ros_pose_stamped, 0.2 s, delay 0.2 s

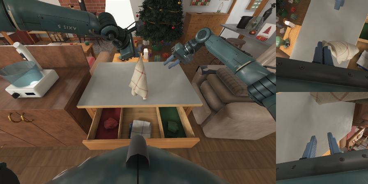R 647 -177 1008, 24 56 -79, -2 82 58, 30. L 601 4 1093, 58 -44 -68, -80 -18 -57, 2. Base. Head 0 45. Camera 111 0 1318, 71 0 -71, 0 -100 0
right_pose: {position: {x: 0.6466, y: -0.1773, z: 1.0082}, orientation: {x: 0.026, y: 0.946, z: 0.301, w: 0.119}}
right_gripper: {position: 0.0295}
left_pose: {position: {x: 0.6012, y: 0.0043, z: 1.0933}, orientation: {x: -0.658, y: 0.639, z: -0.394, w: 0.051}}
left_gripper: {position: 0.0018}
base: {forward: 0.0000, left: 0.0000, turn_left: 0.000}
head: {pan: -0.001, tilt: 0.786}

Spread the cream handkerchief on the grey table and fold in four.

right_pose: {position: {x: 0.6287, y: -0.1939, z: 0.9943}, orientation: {x: 0.074, y: 0.914, z: 0.387, w: 0.098}}
left_pose: {position: {x: 0.5964, y: 0.0012, z: 1.1456}, orientation: {x: -0.664, y: 0.648, z: -0.373, w: 0.014}}
left_gripper: {position: 0.0000}
base: {forward: -0.0001, left: 0.0000, turn_left: 0.000}
